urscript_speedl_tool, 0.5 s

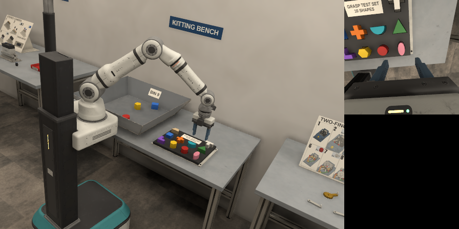R 259 777 1369, 1 100 0, 84 -1 -55, 66. Base. Camera 945, 6 44 90, 99 -13 0

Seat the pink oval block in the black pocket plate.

halt
